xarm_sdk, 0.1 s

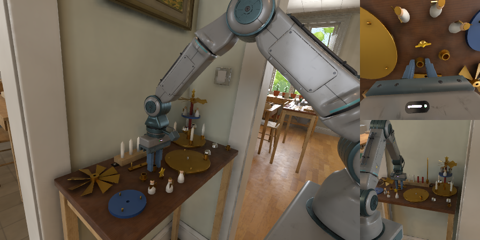R 571 152 24, 0 0 -100, -17 99 0, 28. Base. Camera 103 500 369, 69 -67 -27, -67 -73 9
arm.set_servo_cartesian([571.0, 152.3, 24.2, -179.9, 0.1, -170.1])
arm.set_gripper_position(215)
base.move(0.0, 0.0, 0.0)

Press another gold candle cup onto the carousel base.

arm.set_servo_cartesian([571.2, 152.5, 24.8, -179.9, 0.1, -170.1])
arm.set_gripper_position(0)
